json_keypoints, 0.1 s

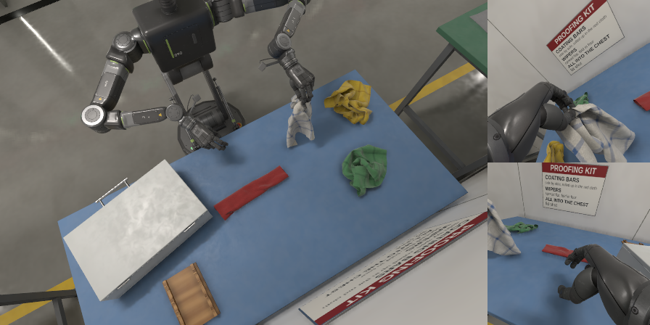R 505 -48 972, 21 54 -81, 97 1 26, 46, tips 15 18 124, 24 79 125, 6 79 125, -10 40 65, -21 39 59. L 573 296 1102, 45 6 -89, -88 -12 -45, 0, tips 18 -45 122, 24 -58 125, 5 -54 123, -10 -43 56, -22 -42 51. Base. Camera 1054 -152 2019, -36 12 -92, 46 88 -6
{"right": {"points": [479.2, -113.1, 1069.1, 472.7, -48.1, 963.1, 536.4, -47.7, 980.0], "thumb": [15.2, 18.3, 124.0], "index": [23.7, 79.0, 125.3], "middle": [6.3, 79.4, 124.6], "ring": [-10.0, 40.3, 65.1], "little": [-21.4, 39.4, 58.9]}, "left": {"points": [519.4, 289.6, 1208.7, 564.6, 295.1, 1097.2, 582.2, 297.6, 1106.3], "thumb": [18.5, -44.8, 121.9], "index": [24.2, -58.0, 124.9], "middle": [5.4, -54.0, 123.1], "ring": [-10.0, -42.7, 55.7], "little": [-22.0, -41.8, 50.7]}, "base": [0.0, 0.0, 0.000]}

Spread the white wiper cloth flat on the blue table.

{"right": {"points": [476.3, -125.7, 1065.9, 471.7, -50.1, 967.9, 531.3, -53.8, 981.4], "thumb": [15.2, 18.7, 123.8], "index": [23.7, 76.4, 125.2], "middle": [6.3, 77.3, 125.2], "ring": [-10.0, 40.4, 65.2], "little": [-21.1, 39.3, 58.9]}, "left": {"points": [510.4, 271.5, 1235.8, 563.0, 273.2, 1127.4, 580.1, 274.3, 1137.6], "thumb": [18.6, -64.2, 112.3], "index": [21.5, -44.8, 119.8], "middle": [5.5, -45.8, 119.3], "ring": [-10.5, -42.2, 56.3], "little": [-21.6, -41.8, 50.6]}, "base": [-0.1, 0.0, 0.000]}
